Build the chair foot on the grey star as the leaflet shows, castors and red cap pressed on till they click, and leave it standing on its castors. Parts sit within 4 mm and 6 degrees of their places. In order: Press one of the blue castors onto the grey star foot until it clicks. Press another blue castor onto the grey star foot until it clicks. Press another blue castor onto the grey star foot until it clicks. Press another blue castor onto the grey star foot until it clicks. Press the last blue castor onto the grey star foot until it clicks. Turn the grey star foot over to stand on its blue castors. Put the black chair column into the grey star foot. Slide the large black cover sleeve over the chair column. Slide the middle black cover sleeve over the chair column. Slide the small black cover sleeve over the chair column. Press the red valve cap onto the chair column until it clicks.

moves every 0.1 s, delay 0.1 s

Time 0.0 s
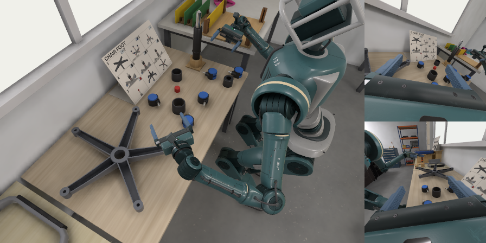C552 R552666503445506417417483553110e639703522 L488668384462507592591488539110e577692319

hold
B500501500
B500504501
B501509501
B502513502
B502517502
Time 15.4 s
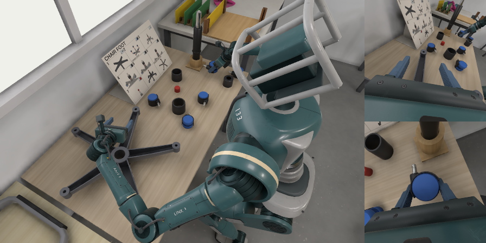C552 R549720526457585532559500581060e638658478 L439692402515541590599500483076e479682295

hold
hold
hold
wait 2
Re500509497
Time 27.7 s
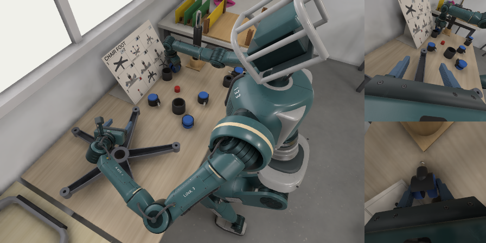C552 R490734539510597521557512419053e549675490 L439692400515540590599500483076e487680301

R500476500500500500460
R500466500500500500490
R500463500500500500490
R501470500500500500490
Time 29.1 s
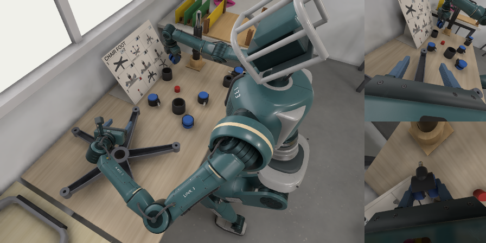C552 R490717539510597522557512419051e552671494 L439692400515541590599500483076e487680301

Re505490508
R501500500
hold
Re501497503
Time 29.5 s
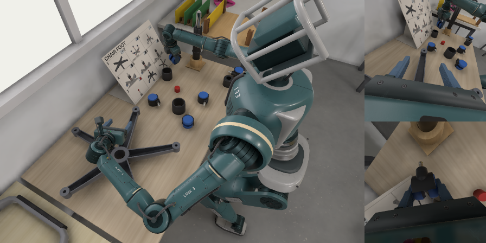C552 R490717539510597522557512419051e554667498 L439692400515541590599500483076e487679301

hold
hold
hold
L500502501497500501500
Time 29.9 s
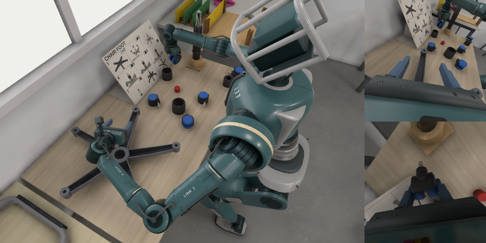C552 R490717539510597522557512419051e554667498 L439692400515541590599500483076e487680301

L500506503494500501500
L501512505490500502500
L502518507486500503500
L501523508482500503500
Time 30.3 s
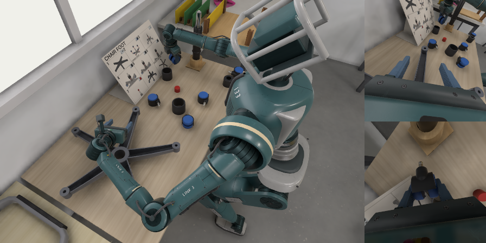C552 R490717539510597522557512419051e554667498 L439695401515548586599500483076e485678302

L501527509481500503500
L501531509482500503500
L502532509485500503500
L502533509489500502500
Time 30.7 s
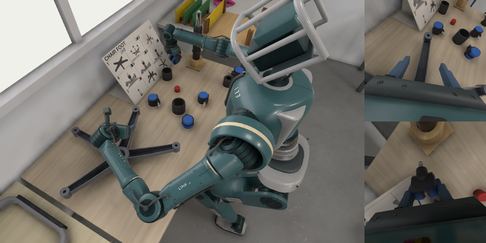C552 R490717539510597522557512419051e554667498 L439706405513569571599500483076e481676308

R499499498 L502533510494500501500
R498498493498499500500 L501531509
R496495485497498501500 L501528507499500500500
R492491472494497502500 L500522504
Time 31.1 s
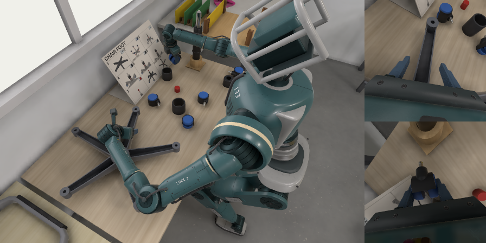C552 R490717538510597521558512419051e554667498 L440720408512576564598500482076e480679314

R489488460492495503500 L501516502500500501460
R486485450490494504500 L500509500500499501460
R485485446489493505500 L500503499500500500460
R484485444489493505500 L500500499500500500460
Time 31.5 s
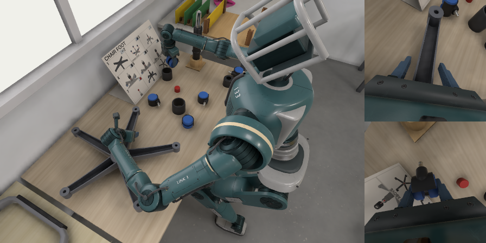C552 R486712523505599511562506422051e555670498 L440727409511577563599500483065e481681316

R484486444489493505500 L500500500500500500460
R484487444489493506500e494505493 L500500500500500500460
R484488444489493506500e496499498 L500500500500500500490
R484488444489493506500e495497498 L500500500500500500490
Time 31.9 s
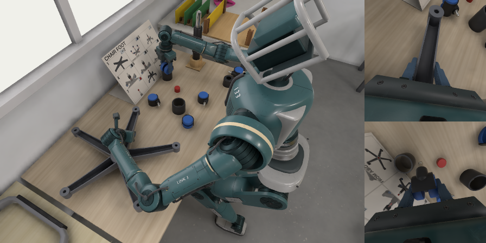C552 R479706500496600496570500428051e553673494 L440727409511577563598500483041e481681316

R484488444489493507500e492502493 L500500500500500500490
R483488443489493508500e490506488 L502500500500502500500
R484489443489493507500 L505500499500504500500
R483489444490494507500 L510500498500508500500
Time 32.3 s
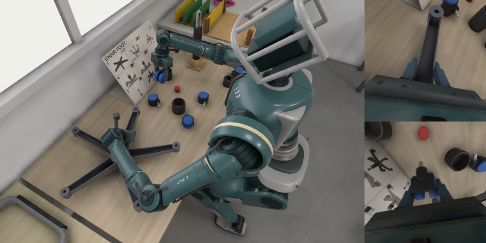C552 R473701476488597480577496436051e550674492 L440727409511577563598500482041e481681316

R484490444490494508500 L513500497500512500500
R484491444490493509500 L515500495500514500500
R484492443490493509500 L515500494500514500500
R484493444490494509500 L513500495500512500500
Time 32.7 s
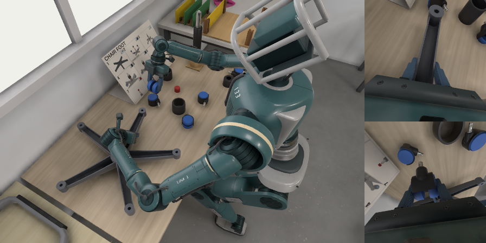C552 R466697453480591465583497444051e545677484 L445727408521577561594500467041e481681316

R485495446491494508500 L510500495500509500500
R487500455492495507500 L506500497501505500500
R490506466494497506500 L503500499501502500535
R494512481497498504500 L500500500502500499500
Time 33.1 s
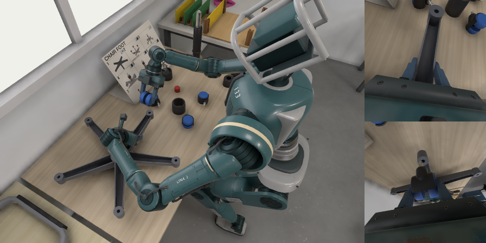C552 R460695431473583451587499451051e541681475 L450727406530577557589500454041e481681316

R497513491 L500499501503499498500
R499510498499500500500 L500497501506500497500
L501493502509500496500
L501483501511500495500
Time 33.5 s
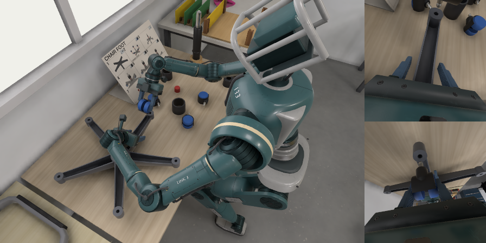C552 R459700425472581448588501453051e542684472 L450726406532573560589500454071e481682316

L500472499511500494500
L498461495511500494500
L495455491512500494500
L493453486512500494500
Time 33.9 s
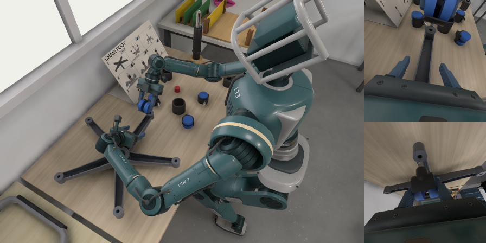C552 R459700425471580448588501453051e542684472 L450716406537560571589500454076e482682313

L491455483511500494500
L492461484510501495500
L494469487508501496500
L497483492
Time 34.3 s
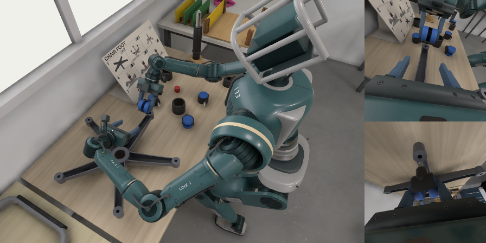C552 R459700425471580448588501453051e542684472 L447697400541545580589500454076e482678308

L498494497502500499500
hold
hold
hold
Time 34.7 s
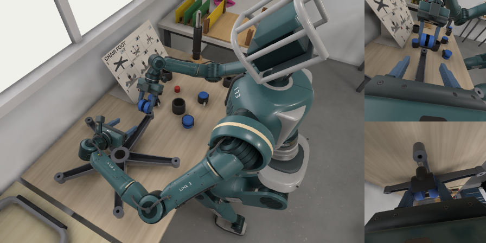C552 R459700425471581448588501453051e542684472 L446693398542540581589500454076e482678308

R501502500501499501500
R502504501
R502507501
R502509501
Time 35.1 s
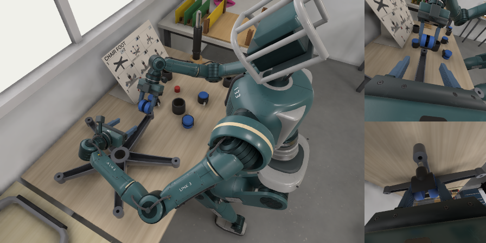C552 R459701425471581449588502453051e542685472 L446693398542540581589500454076e482678308

R501511501
R501511501
R500512501500499501500
R501513501499499501500
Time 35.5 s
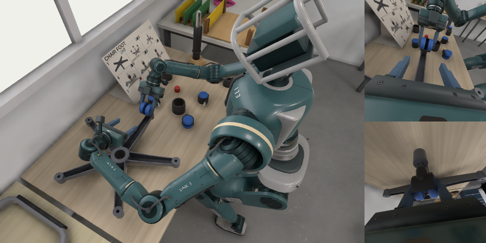C552 R460705426471581448588502453051e544687472 L446693398542540581589500454076e482678308

R502514503497500502500
R503514505495500503500
R503515506493500504500
R503516507492500504500
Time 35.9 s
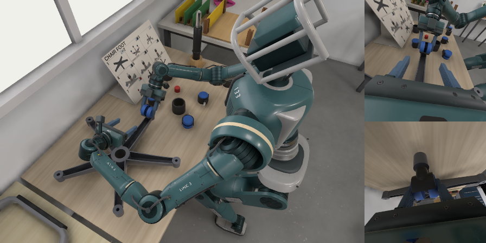C552 R460711427469577444589503454051e547690473 L446693398542540581589500454076e482678308

R504515506492500504500
R503514505493500504500
R502513502
R500511501498500501500
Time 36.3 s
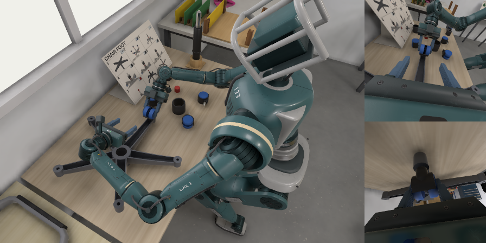C552 R462717430465569436588502453051e554695473 L446693398542540581589500454076e482678308

R500508499499500501500
R499506499
R499505499
R499504499
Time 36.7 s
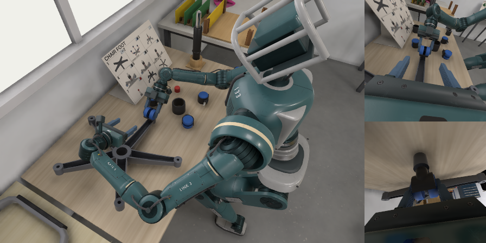C552 R462719430464567435589502454051e555697473 L446693398542541581589501454076e482678308

R499499498502501499500
R499493497504501498500
R497487495507500497500
R496483494509500496500
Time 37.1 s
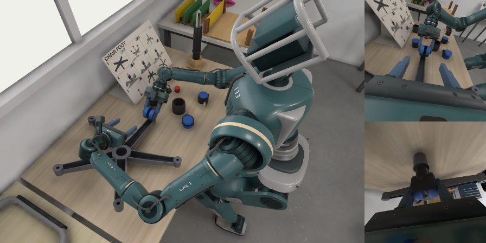C552 R462717429465569437588501453051e554696473 L446693398542540581589500454076e482678308

R495482493510500496500
R495483493510500496500
R495485493509500497500
R496488495507500498500
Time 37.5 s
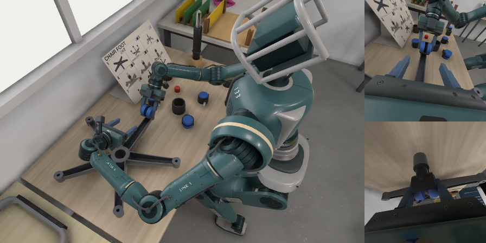C552 R460709426471579447589501454051e547690472 L446693398542540581589500454076e482678308

R498493497504500499500
R499497499
R500499500502501501500
hold
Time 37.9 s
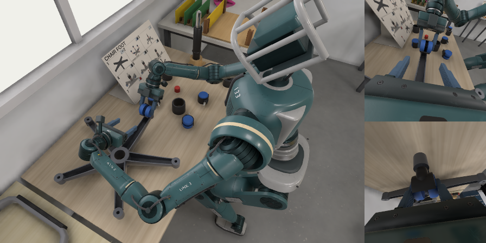C552 R459707425473582450589502454051e543686472 L446693398542540581589500454076e482678308

hold
hold
hold
R499501501 L498501500498498500500
R500502502 L496501500496496499500
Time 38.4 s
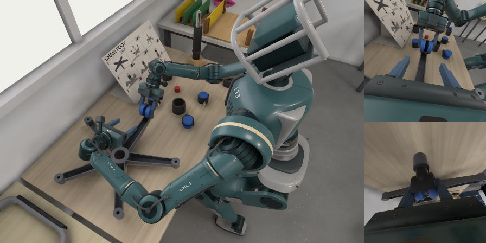C552 R459707425472582450589502454051e543686472 L446693398542541581589500454076e482678308

R500504502501501502500 L492502501494492499500
R501505502499500501526 L489503501492489499500
R500504502 L486504501490486499500
L484505501489484499500
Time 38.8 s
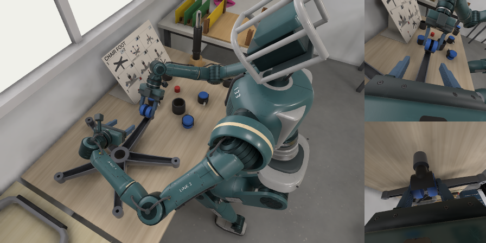C552 R459708426472581448589501454059e544688472 L442694398532548581594495466076e482676306

R500500500501501501500 L485506501490484499500
R501496501 L485507501491484499500
R503488504 L484508501491483500500
R504478506 L484508501491483500500
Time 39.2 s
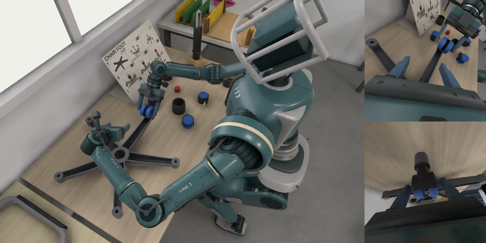C552 R460707426471581449589503454077e545688472 L435697398514560579599490490076e482673303

R505469509 L484508500492483499500
R507464510501500499500 L484508500493483499500
R512468509504500498500 L485509500493482500500
R517478506507499497500 L485510500493482500500
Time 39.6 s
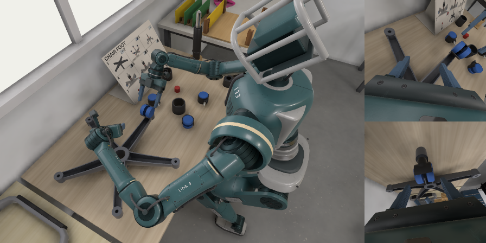C552 R462694430471582450589503454077e543684476 L429700399495569573598490516076e481671303

R523493503512498495500 L484510500494482500500
R527505500516498494500 L484510500495482501500
R530513497518498493500e500490509 L484511500495481501500
R531515497518498492500e499483514 L485511500496481501500
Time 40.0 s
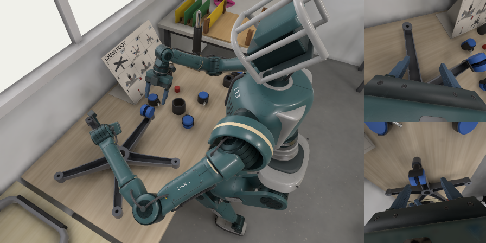C552 R472692431478591465590505456077e543680479 L422705398477574563591493541076e480670304

R531517498518498491500e497478515 L485511499496481502500
R532518498518497491500e495478511 L485512499497482502500
R531519498518497491500e493477507 L487510499498485502500
R531520498518497491500e491477503 L490509499498488501500
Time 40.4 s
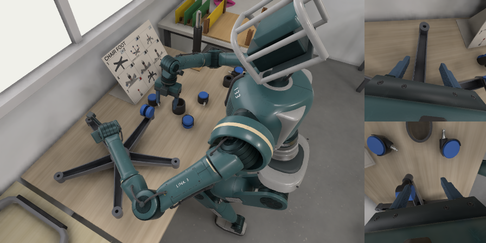C552 R485699429490599490592506461077e542672484 L416709398460577550577498564076e479672307

R532520497518497491500e489478499 L494505500499493501500
R532521497517497491500e487479495 L498502500
R531522497517498491500e485480490
R529522498516498490500e484482486
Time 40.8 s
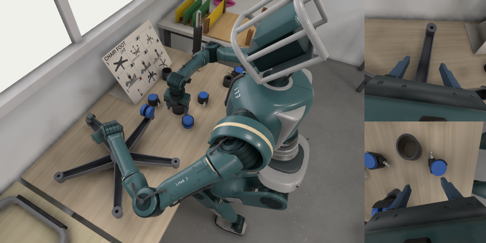C552 R498709428502599516594504466077e538663484 L414711398455577546571500570076e479673309

R525519498514498491500e485485485
R520516499511499493500e488490486
R511509499506499497500e493494491
R504503499502500499500
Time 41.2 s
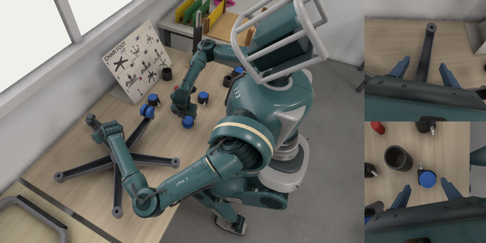C552 R508716428512593535595500468077e532657479 L414711398455577546571500570076e479673309

L500500500
hold
hold
hold
R500505500e499497500 L499504501
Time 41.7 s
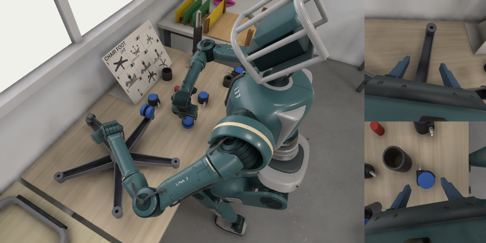C552 R509717427512593535595500468077e531656478 L414711398455577546571500570076e479673309

R500511500e498497498 L497509503
R501520501e498499497 L496518506
R502527502e500505498 L494524508
R502530504 L495528507
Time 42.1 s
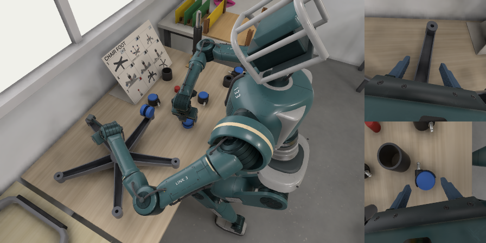C552 R509723428512593536595500468077e531656477 L412716400455577546571500570076e479674311

R502528505 L495527506500501500500
R503522507 L497522503
R503516506 L499516501
R501509503500499500500 L500509500
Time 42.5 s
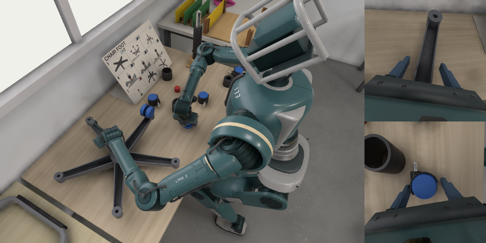C552 R510733430512593536595500468077e532660477 L411726402455577546572500569076e479678315

hold
R500500500
hold
R500500500500500500460 L500500500500500500460
R500500500500500500460 L500500500500500500460
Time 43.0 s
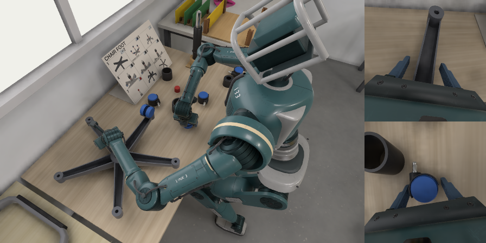C552 R510735430512593536595500469077e533661478 L411728402455577546572500569076e480679316

R500500500500500500460 L500500500500500500460
R500500500500500500460 L500499500500500500460
R500500500500500500460 L500499500500500500460
R500500500500500500490 L500500500500500500460
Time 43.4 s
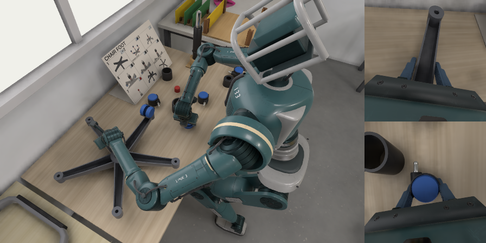C552 R510735430512593536595500469057e533661478 L411728402455577546572500569041e480679316

R500500500500500500490 L500500500500500500490
R500500500500500500490 L500500500500500500490
R500499500 L500500500500500500490
R500494500
R500486500
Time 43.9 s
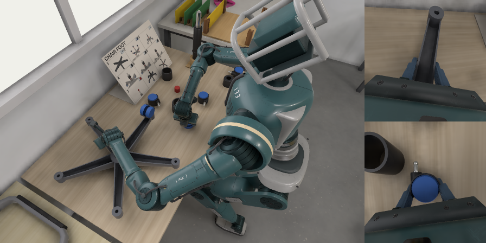C552 R510734430512593536595500469057e533661478 L411728402455577546572500569041e480679316

R500475500
R499466500
R499465500e496474503
R500470500e495470501
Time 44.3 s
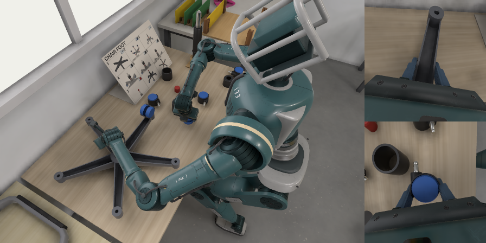C552 R510723430511593535595500469057e532657479 L411728402455577546572500569041e480679316

R500482500e497478501
hold
hold
R500500500
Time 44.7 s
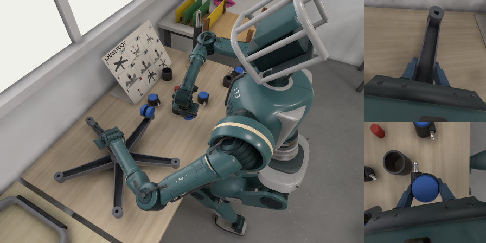C552 R510717430512593535595500469057e531648480 L411728402455577546572500569041e480679316

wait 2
R498498499500501502500 L505500497500501500500
R496496499500503505500 L512500494500504500500
R492493499500505509500 L522500490500509500500
R489491498500507513500 L529500487500513500500
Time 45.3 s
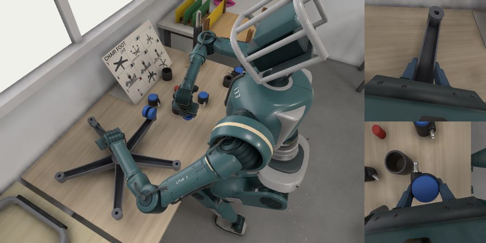C552 R509716430509593535594504467057e531648480 L414728400457577548575500566041e480679314

R486489497500508516500 L532500488500516500500
R486488497500508517500 L532500492500518501500
R485489498499509517500 L529500497500519501500
R485489498498509517500 L526500500499519501500
